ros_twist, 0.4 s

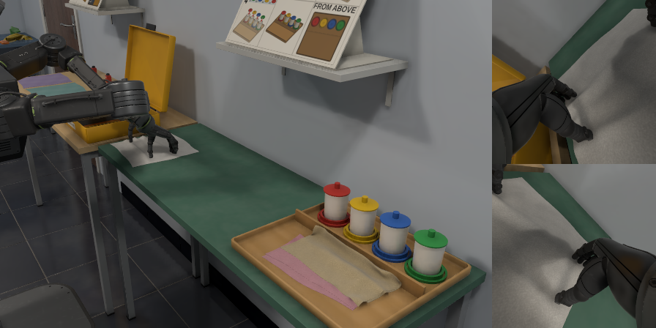R 543 -98 18, 1 0 -100, 100 0 1, 66, tips 13 0 104, 18 78 105, 3 78 105, -10 79 103, -22 77 91. L 550 87 15, 1 0 -100, -100 0 -1, 64, tips 12 0 105, 17 -75 108, 3 -79 105, -11 -79 103, -23 -79 90. Base. Camera -99 -1487 645, 53 74 -41, 81 -59 0

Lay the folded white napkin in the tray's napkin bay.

right_twist: {linear: {x: -0.001, y: 0.000, z: -0.014}, angular: {x: 0.00, y: 0.00, z: 0.00}}
right_gripper: {position: 0.066}
right_thumb: {thumb_x: 0.000, thumb_y: 0.000, thumb_z: 0.000}
right_index: {index_x: 0.000, index_y: 0.000, index_z: 0.000}
right_middle: {middle_x: 0.000, middle_y: 0.000, middle_z: 0.000}
right_ring: {ring_x: 0.000, ring_y: 0.000, ring_z: 0.000}
right_little: {little_x: 0.000, little_y: 0.000, little_z: 0.000}
left_twist: {linear: {x: -0.002, y: 0.000, z: -0.008}, angular: {x: 0.00, y: 0.00, z: 0.00}}
left_gripper: {position: 0.067}
left_thumb: {thumb_x: 0.000, thumb_y: 0.000, thumb_z: 0.000}
left_index: {index_x: 0.002, index_y: -0.008, index_z: 0.000}
left_middle: {middle_x: 0.000, middle_y: 0.000, middle_z: 0.000}
left_ring: {ring_x: 0.000, ring_y: 0.000, ring_z: 0.000}
left_little: {little_x: 0.000, little_y: 0.000, little_z: 0.000}
cmd_vel: {linear: {x: 0.000, y: 0.000}, angular: {z: 0.000}}
